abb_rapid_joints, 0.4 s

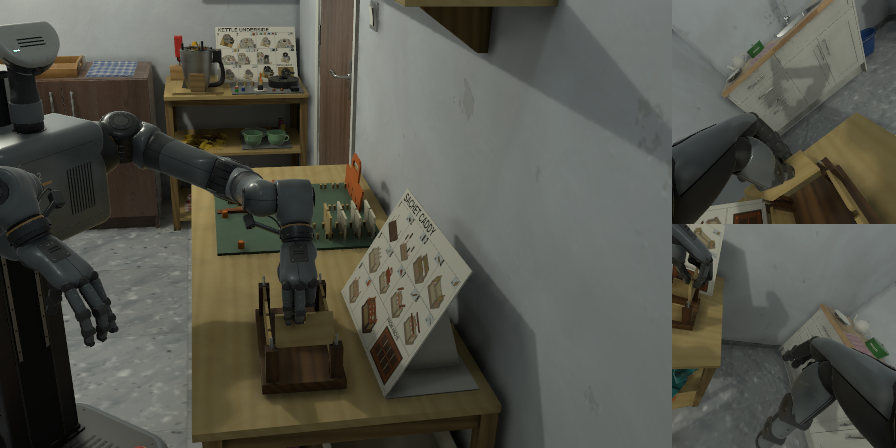R joints 25 65 5 124 62 -98 35, 535 -336 273, 0 0 -100, 100 0 0, 96, tips 17 -13 122, 29 106 123, 6 107 125, -18 107 121. L joints 68 29 -44 72 69 -67 -4, 712 -2 164, 3 -3 -100, -62 78 -4, 1, tips 17 -37 124, 24 -55 125, 6 -56 124, -13 -42 56. Torso joints 540. Base. Camera 1363 -1011 879, -45 80 -40, 87 49 2
T_ROB_R: MoveAbsJ [25.1,65.1,4.7,124.1,62.1,-97.7,35.3], vmax, fine, tool0;
T_ROB_R: g_MoveTo 96.0;
T_ROB_R: Set_thumb [16.8,-12.7,121.9];
T_ROB_R: Set_index [29.1,106.0,123.5];
T_ROB_R: Set_middle [5.6,107.0,124.6];
T_ROB_R: Set_ring [-18.0,106.8,121.1];
T_ROB_L: MoveAbsJ [68.2,28.5,-44.1,72.3,68.7,-66.9,-4.4], vmax, fine, tool0;
T_ROB_L: g_MoveTo 1.2;
T_ROB_L: Set_thumb [16.6,-37.5,123.6];
T_ROB_L: Set_index [24.2,-54.8,125.2];
T_ROB_L: Set_middle [5.6,-55.5,124.2];
T_ROB_L: Set_ring [-13.5,-41.9,56.5];
Set_torso [540.3];
Set_base [0.0,0.0,0.0];

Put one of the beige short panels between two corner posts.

T_ROB_L: MoveAbsJ [68.1,28.3,-44.1,71.9,69.0,-67.1,-4.5], vmax, fine, tool0;
T_ROB_L: g_MoveTo 0.0;
T_ROB_L: Set_thumb [18.7,-51.6,118.9];
T_ROB_L: Set_index [23.2,-46.1,122.0];
T_ROB_L: Set_middle [5.6,-50.4,121.7];
T_ROB_L: Set_ring [-13.3,-41.9,56.4];
